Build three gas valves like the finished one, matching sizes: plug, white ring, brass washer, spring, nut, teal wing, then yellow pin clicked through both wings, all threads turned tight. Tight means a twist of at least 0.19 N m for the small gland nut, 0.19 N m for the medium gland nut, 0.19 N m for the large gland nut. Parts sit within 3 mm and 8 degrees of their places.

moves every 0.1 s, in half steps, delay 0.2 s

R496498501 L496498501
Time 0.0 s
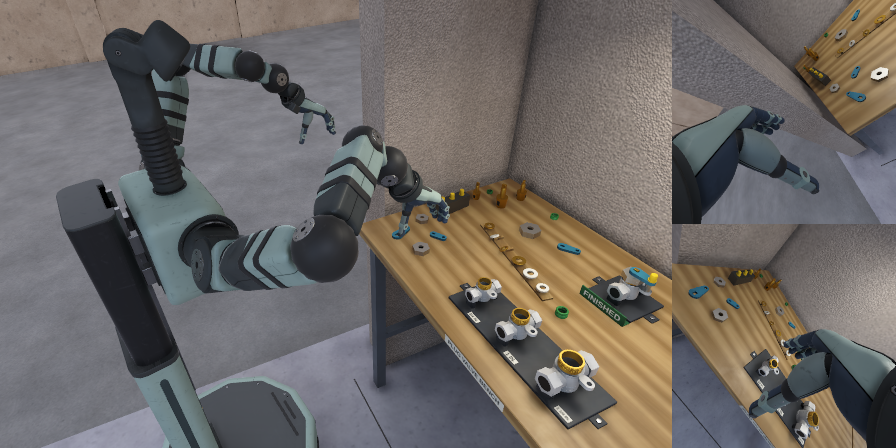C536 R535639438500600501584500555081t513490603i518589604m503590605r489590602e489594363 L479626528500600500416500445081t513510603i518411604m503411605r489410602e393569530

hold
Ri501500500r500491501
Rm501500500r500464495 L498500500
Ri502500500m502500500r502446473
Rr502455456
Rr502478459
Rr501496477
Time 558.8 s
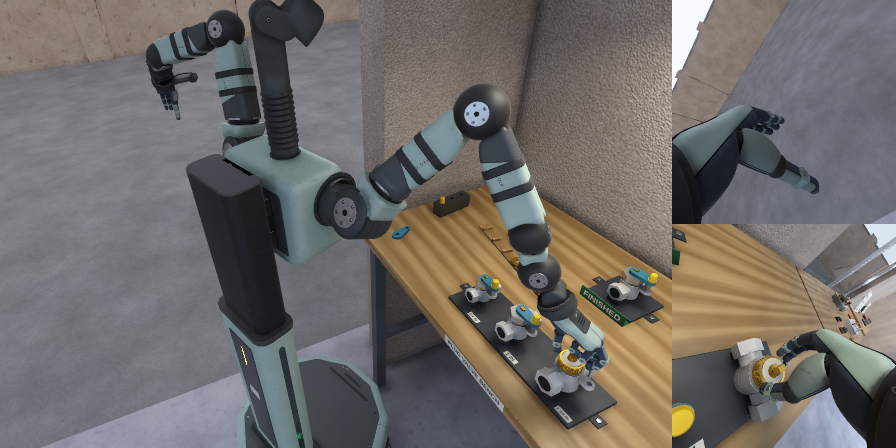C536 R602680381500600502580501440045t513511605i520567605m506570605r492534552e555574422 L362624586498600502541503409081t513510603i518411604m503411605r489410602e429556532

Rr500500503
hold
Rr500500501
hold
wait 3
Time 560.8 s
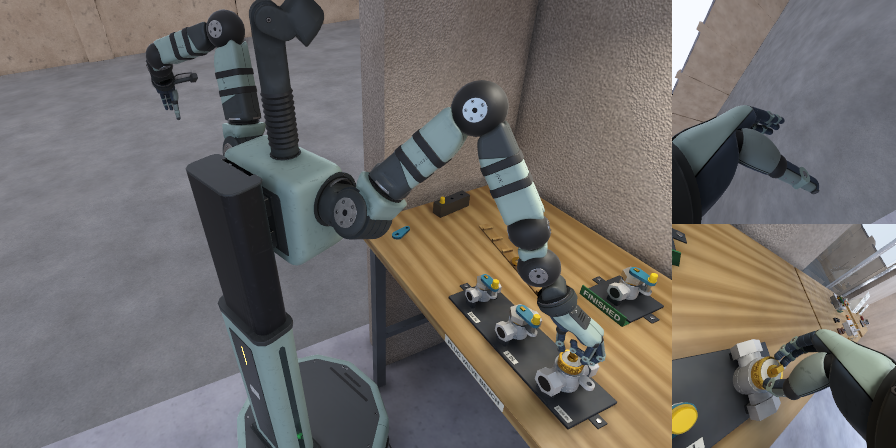C536 R602679382500600500580500440026t513520604i520559605m506559605r492534555e554573424 L362624586498600502541503409081t513510603i518411604m503411605r489410602e429556532

Rt500504499r501500500
Rt500501500i500499500
Rt500501500
Rt500504499i500497499m500497499r500500499
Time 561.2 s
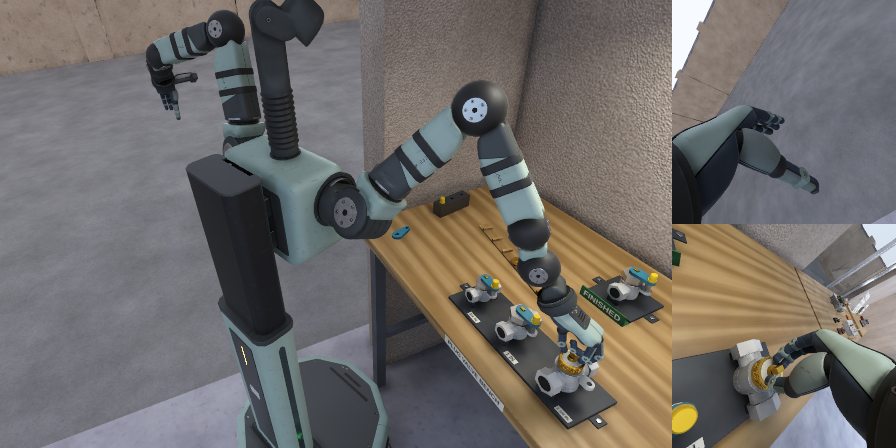C536 R602679382500600500580500440017t513524604i520554605m506554605r492534555e554573424 L362624587498600502541503409081t513510603i518411604m503411605r489410602e429556532

R498502498t500499500i500499500m500499500r499500500
R498506498t500500501i500501500m499500500
R498508500t500499501m500501501r500500501
R498508500i500501500
R496504499m500501500
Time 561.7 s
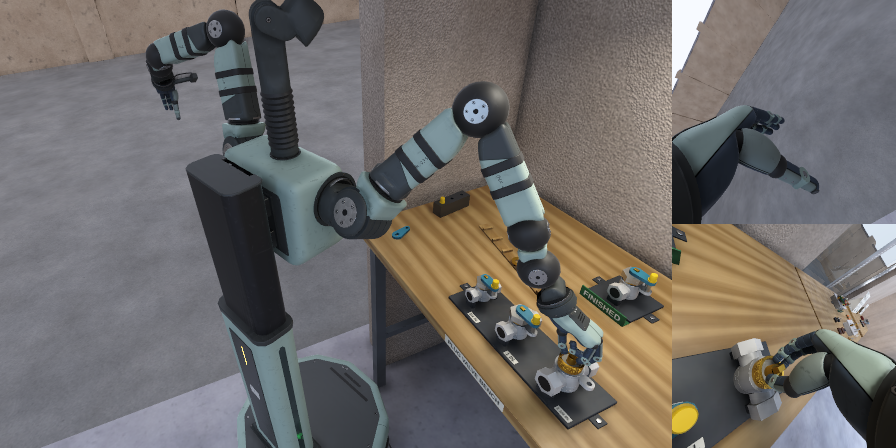C536 R602680382500600500580500440017t513524605i520554605m505553605r491534555e555573424 L362624587498600502541503409081t513510603i518411604m503411605r489410602e429556532

R494504499
R495504497
R501504494m500499500
R503504495t499499500
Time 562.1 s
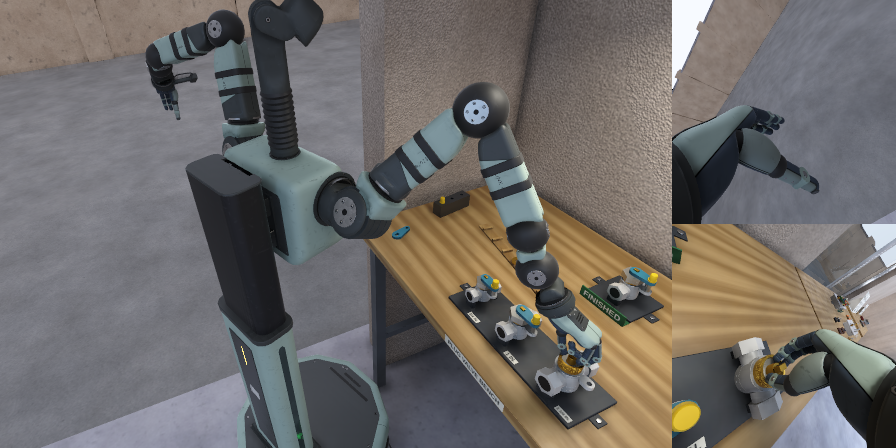C536 R601680382500600500580500440016t513526605i520554605m505555605r492534556e555573424 L362624587498600502541502409081t513510603i518411604m503411605r489410602e429556532

R504504499
R501504504
R499504504
R496504501
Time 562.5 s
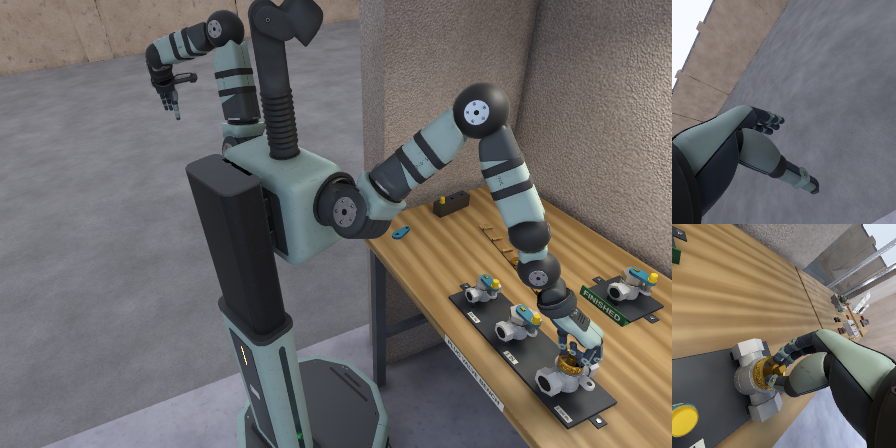C536 R602680382500600500580500440017t512524605i520554605m505554605r492534556e555574424 L362624587498600502541502409081t513510603i518411604m503411605r489410602e429556532

R495502497
R497494496
R497486496t501498499i500502500m500502499
R498486498t500494500i500505500m500505500
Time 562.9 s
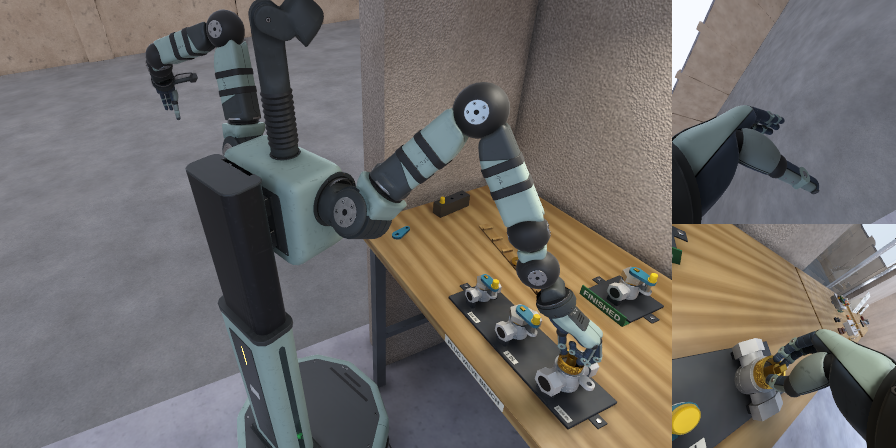C536 R602680382500600500580500440017t512525605i520554605m505554606r492534556e555573424 L362624587498600502541503409081t513510603i518411604m503411605r489410602e429556532

Rt500491500i500508500m500509500
Rt500489500i500510500m500510500
Rt500490500i500509500m500509500
Rt500494500m500506500
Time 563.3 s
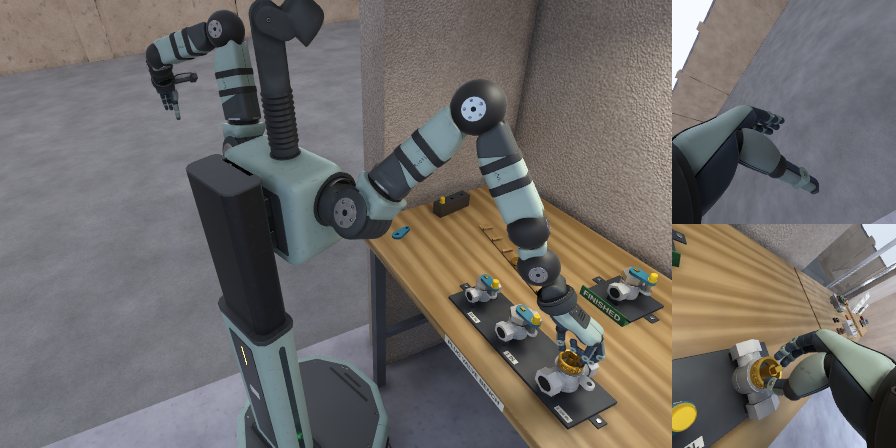C536 R602678382500600500580500440035t512515604i520563605m505563605r492534556e554572424 L362624587498600502541503409081t513510603i518411604m503411605r489410602e429556532

Ri500503500
hold
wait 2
R498470502
R500442514500502500500
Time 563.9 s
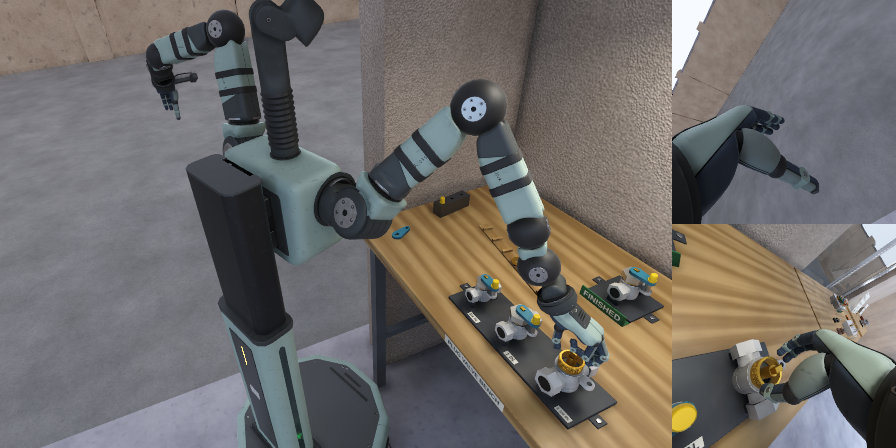C536 R602678382500600500580500440044t512511604i520567605m505568605r492534556e554572424 L362624587498600502541503409081t513510603i518411604m503411605r489410602e429556532

R503446554500508498500
R505470594500514498500 L496502501
R507494618500516500500
R509508622500516500500
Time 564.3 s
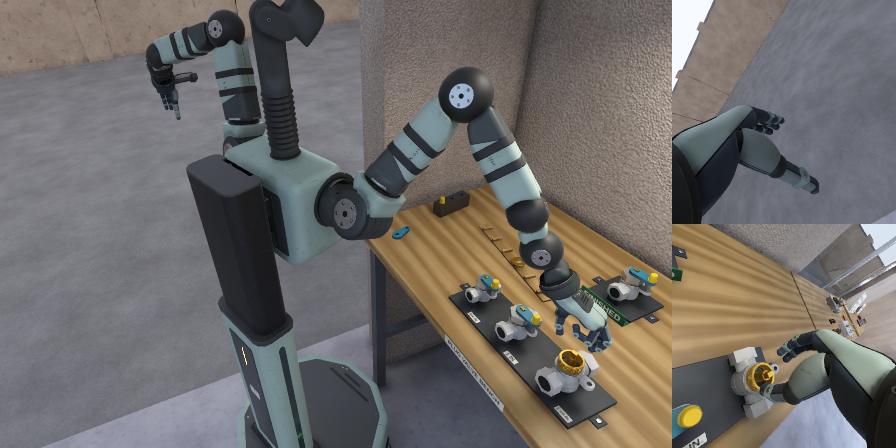C536 R602669389500600500578500437044t512511604i520567605m505568605r492534556e548567436 L362624586498600502541503409081t513510603i518411604m503411605r489410602e429556532

R511516620500518500500
R508520616500518500500
R508522616502516498500
R510524616502516498500
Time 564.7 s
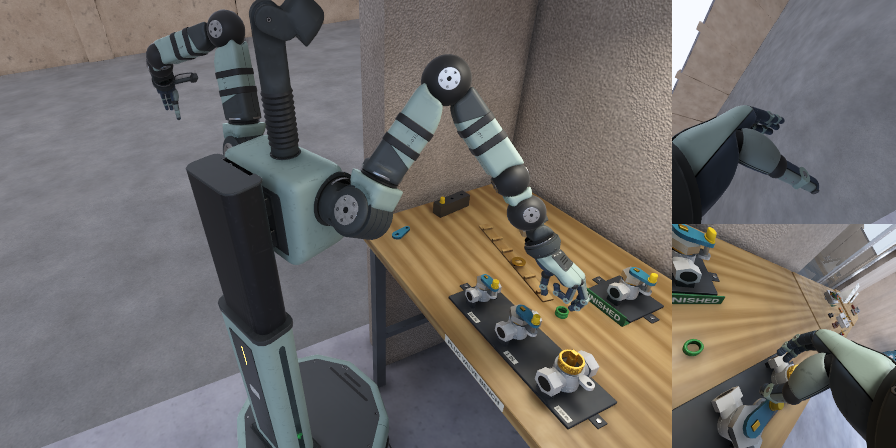C536 R604672416500600500569500428044t512511604i520567605m505568605r492534556e545571458 L362624587498600502541503409081t513510603i518411604m503411605r489410602e429556532

R510528616502516500500
R511530618500516500500
R510532616500516498500
R510536612502516498500
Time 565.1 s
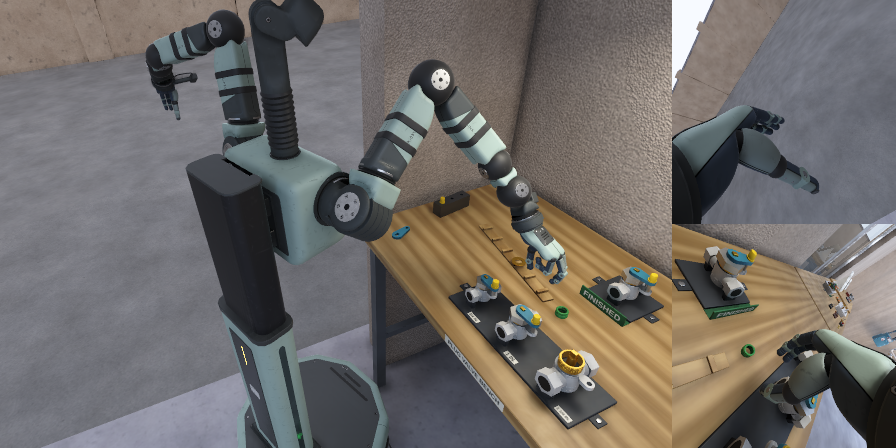C536 R605678441500600500560500420044t512511604i520567605m505568605r492534556e541579472 L362624587498600502541502409081t513510603i518411604m503411605r489410602e428556532

R508536604502516500500
R508536590502514500500
R507534568502508500500
R505530546502506500500
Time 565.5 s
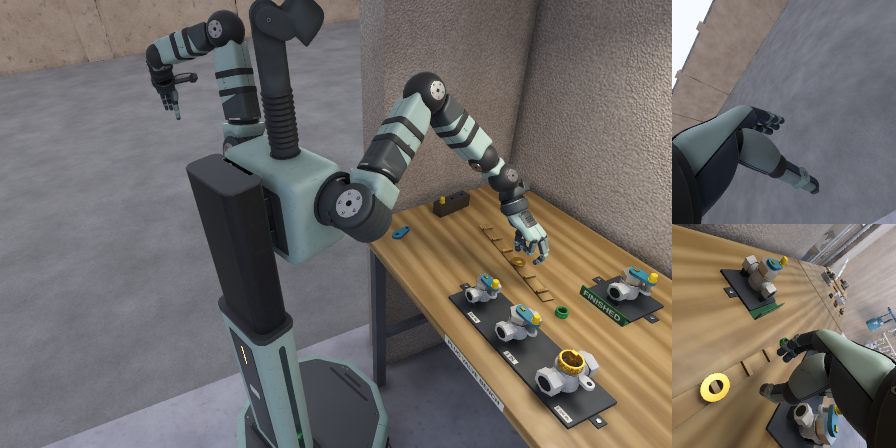C536 R607687467500600500549500413044t512511604i520567605m505568605r492534556e542588481 L362624587498600502541502409081t513510603i518411604m503411605r489410602e428556532

R501526522
R501524506
R500514498500500500500
hold
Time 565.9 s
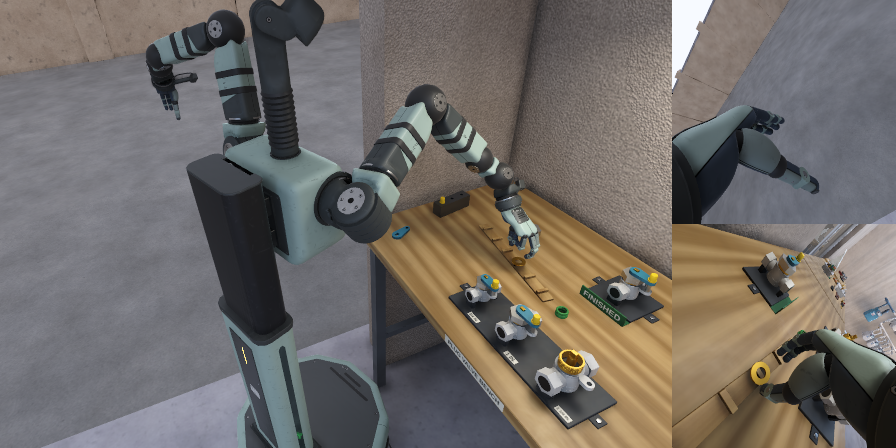C536 R607693474500600501547501412044t512511604i520567605m505568605r492534556e544594484 L362624587498600502541502409081t513510603i518411604m503411605r489410602e428556532

R499500496
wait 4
R501500496
hold
hold
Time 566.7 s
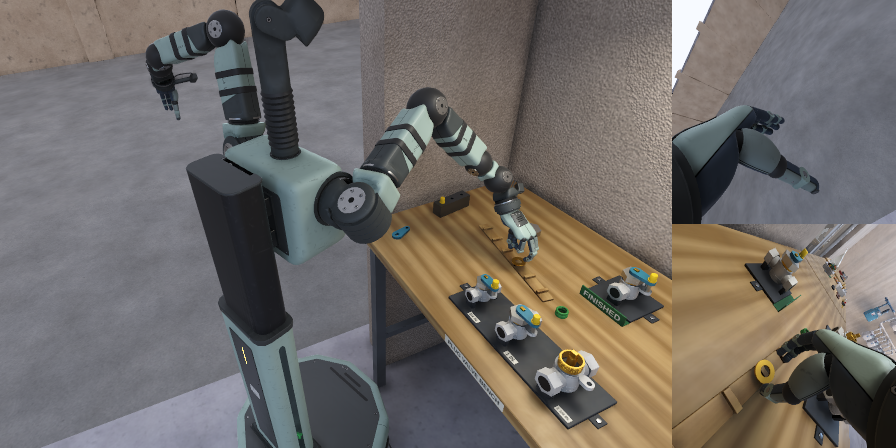C536 R608694473500600501547500412044t512511604i520567605m505568605r492534556e544595484 L362624587498600502541502409081t513510603i518411604m503411605r489410602e428556532

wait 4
R501510496
R501520496
R501524496
R502524498
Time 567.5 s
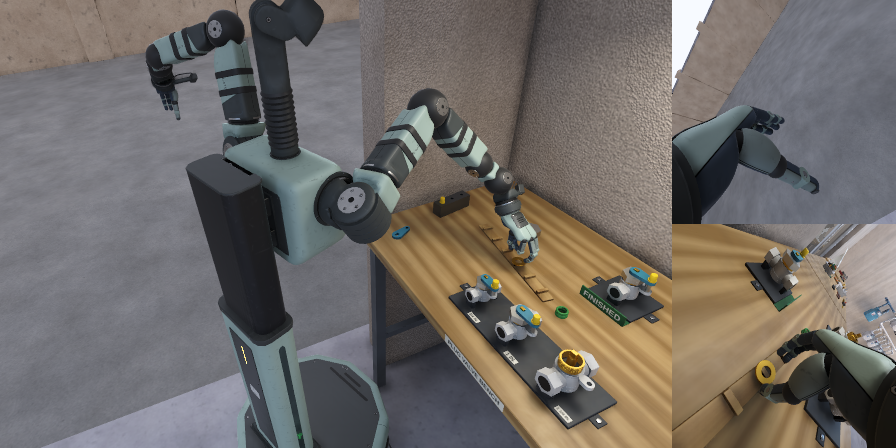C536 R608696473500600501547500412044t512511604i520567605m505568605r492534556e545596484 L362624587498600502541502409081t513510603i518411604m503411605r489410602e428556532

R501524496
R499522496
R499514496e499516508
Re497510507
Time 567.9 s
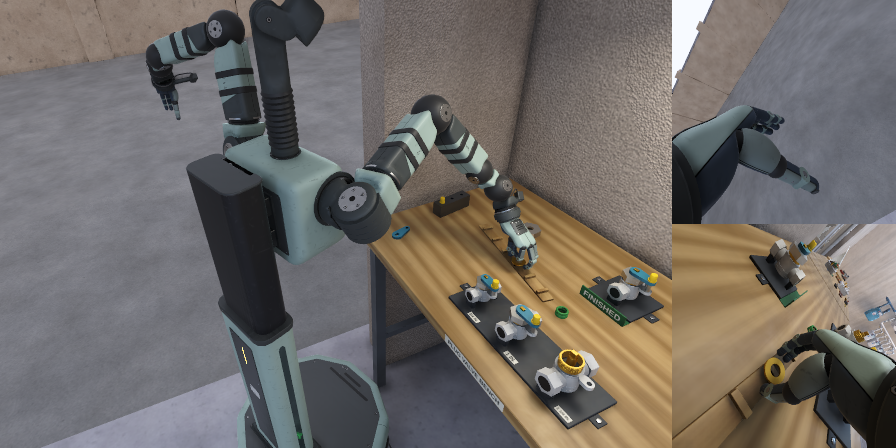C536 R608701473500600501547500412044t512511604i520567605m505568605r492534556e547600484 L362624587498600502541502409081t513510603i518411604m503411605r489410602e428556532

R500502498
hold
Rt500503500i500498500m500498500
R500498498t500506500i500495500m500495500
R500494498
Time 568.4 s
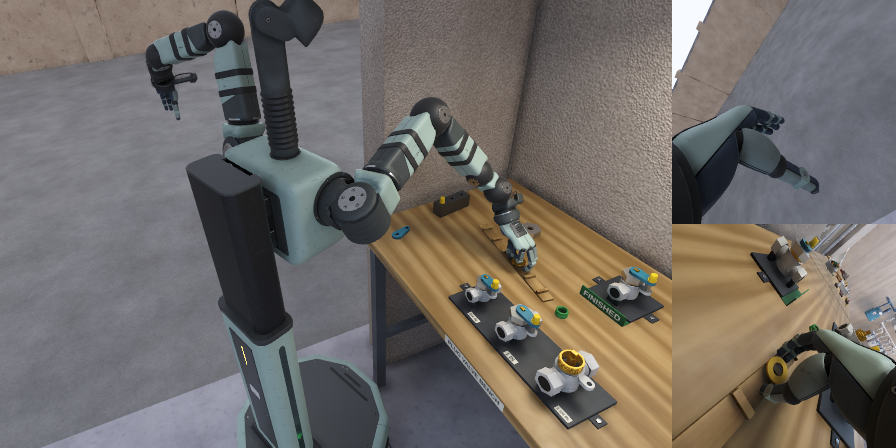C536 R608702473500600501547501412043t512511604i520567605m505567605r492534556e546601485 L362624587498600502541502409081t513510603i518411604m503411605r489410602e428556532

Ri500495500m500495500
R500496498t500504500i500495500m500495500
Rt500504500
Rt501500500i499500500m500499500
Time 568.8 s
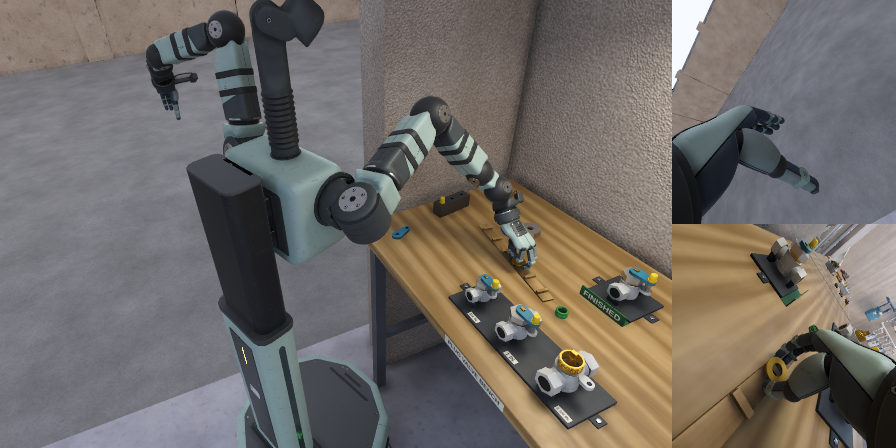C536 R608701473500600501547501412032t512517604i520560605m505561605r492534556e546600485 L362624587498600502541502409081t513510603i518411604m503411605r489410602e428557532

Rt501504499i500499499m500499499r500500499
R500498498t501508498i499497499m500497499r500500497
R500494498
R500490498i500496500m500496499
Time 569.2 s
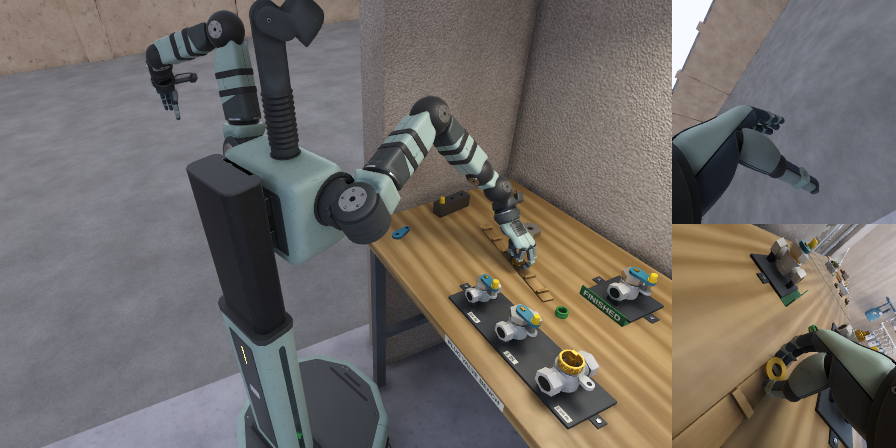C536 R608701473500600501547501412029t513518604i520560605m505561605r492534554e546600485 L362624587498600502541502409081t513510603i518411604m503411605r489410602e428557532

R499480496t499504500i500497500m500497499r500500498
R499472496r500500498
R499466496r500500498
R500468498r500500498
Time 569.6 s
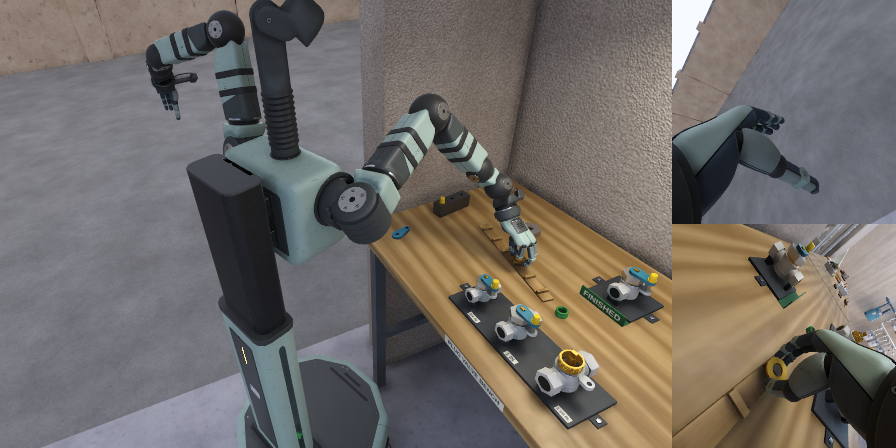C536 R608696473500600501547500412029t512518604i520559605m505560605r492534552e545597484 L362624587498600502541502409081t513510603i518411604m503411605r489410602e428557532

R500480498
hold
Rt501505499r500501499
hold
